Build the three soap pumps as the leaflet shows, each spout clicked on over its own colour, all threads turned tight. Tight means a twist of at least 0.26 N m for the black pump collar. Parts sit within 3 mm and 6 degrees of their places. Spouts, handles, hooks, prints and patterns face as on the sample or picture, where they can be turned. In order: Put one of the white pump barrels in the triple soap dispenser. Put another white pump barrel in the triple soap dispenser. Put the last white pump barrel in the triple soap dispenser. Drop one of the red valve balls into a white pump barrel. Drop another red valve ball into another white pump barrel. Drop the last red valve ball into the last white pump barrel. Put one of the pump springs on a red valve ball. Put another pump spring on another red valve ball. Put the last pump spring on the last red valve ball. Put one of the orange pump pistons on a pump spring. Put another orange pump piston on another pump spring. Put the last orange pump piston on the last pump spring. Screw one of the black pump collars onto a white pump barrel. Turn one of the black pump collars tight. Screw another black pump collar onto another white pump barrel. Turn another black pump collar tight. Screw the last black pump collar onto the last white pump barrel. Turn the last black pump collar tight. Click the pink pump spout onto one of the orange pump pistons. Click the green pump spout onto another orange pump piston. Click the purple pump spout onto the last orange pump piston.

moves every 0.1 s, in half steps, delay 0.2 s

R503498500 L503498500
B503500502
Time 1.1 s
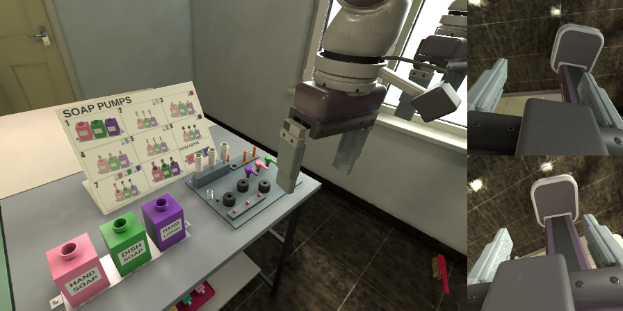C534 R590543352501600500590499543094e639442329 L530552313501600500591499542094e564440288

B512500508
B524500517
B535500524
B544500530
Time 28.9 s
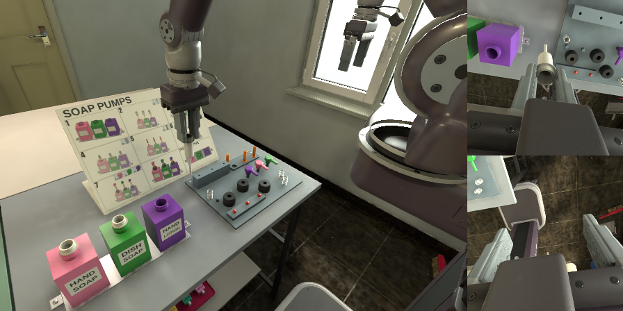C534 R594543442501600500573500568094e616437396 L473572370500600501574499567023e510461343

L463500424
L476508452497502500500
L489506477
L498502493
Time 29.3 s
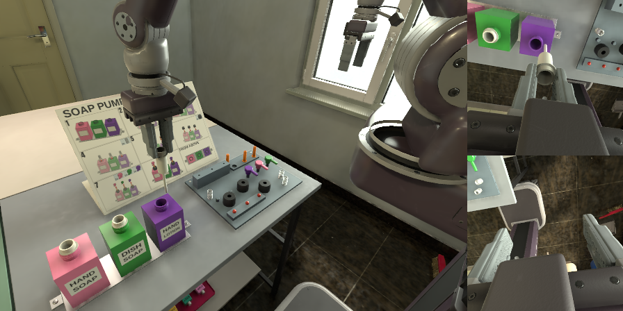C534 R594543441501600500573500568094e616437396 L463570349500600501574499567023e504460331

L503498497
hold
hold
hold
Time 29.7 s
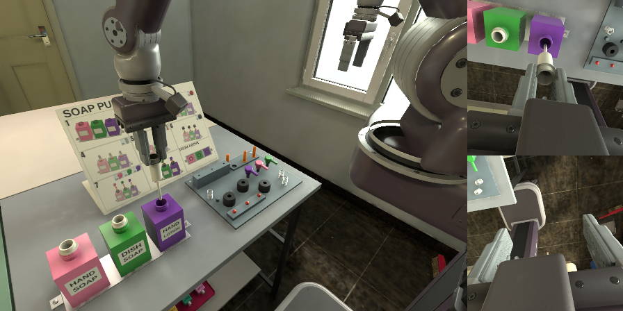C534 R594543442501600500573500568094e616437396 L461571347500600500575500566023e504460330

hold
hold
L503498500
hold
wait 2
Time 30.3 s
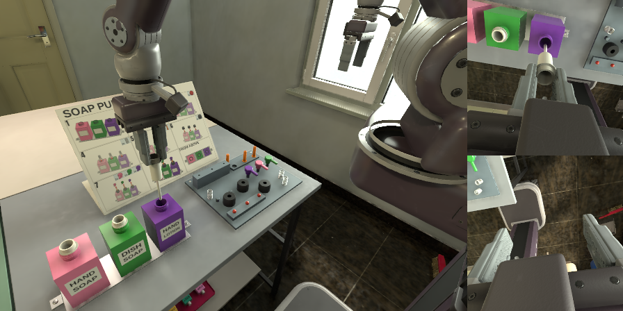C534 R594543442501600500573500568094e616437396 L462571347500600500575500566023e504460330

L501514499
L501532499
L501552499
L501566499
L501560499
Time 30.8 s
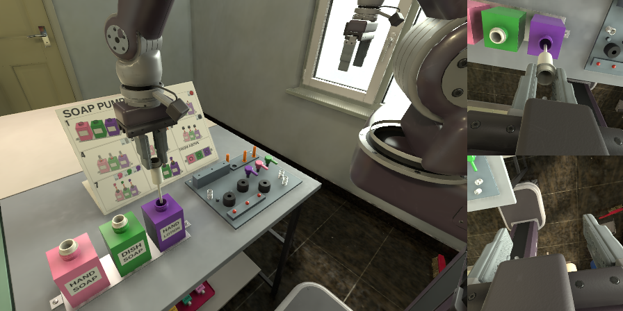C534 R594543441501600500573500568094e616437396 L462575347500600500575500566023e502463331

L503546500
L503536500
L504532498
L501538499
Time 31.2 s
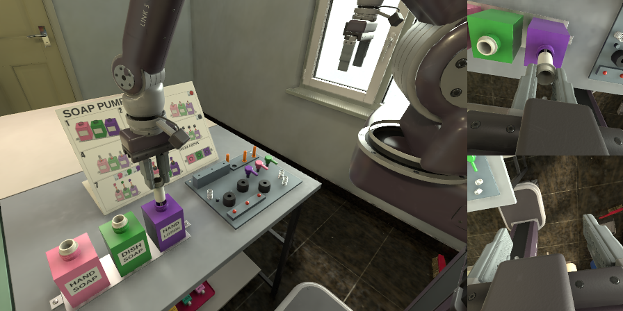C534 R594543442501600500573500568094e616437396 L461588347500600500575500566023e497471333

L501546499
L501540499
L503526500
L503512500
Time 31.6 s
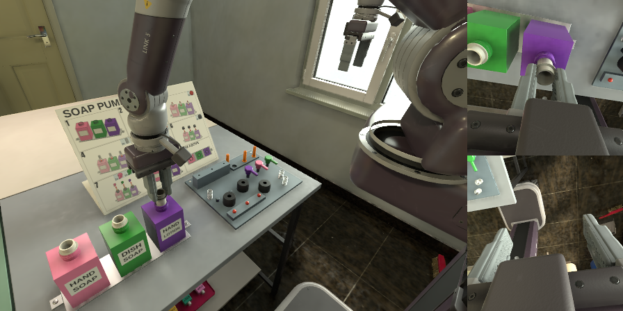C534 R594543441501600500573500568094e616437396 L462597347500600500575500566024e493479334

hold
hold
hold
L503500500500500500512
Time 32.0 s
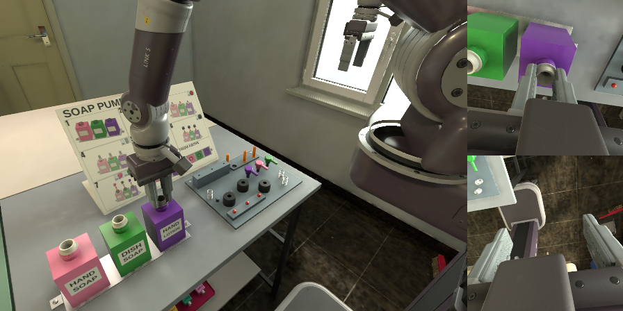C534 R594543441501600500573500568094e616437396 L462601347500600500575500566023e492481335

hold
hold
L501496499
hold
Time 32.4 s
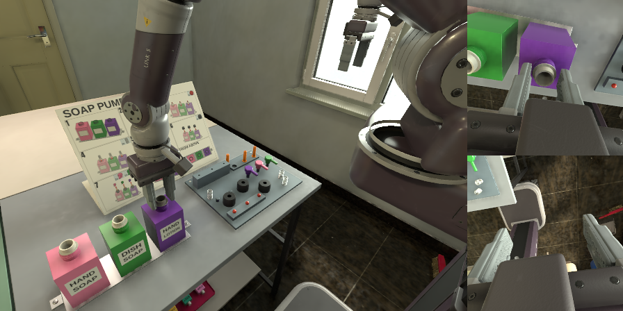C534 R594543441501600500573500568094e616437396 L462601347500600500575500566035e492482335

hold
hold
L507474501
L516452506500500500488
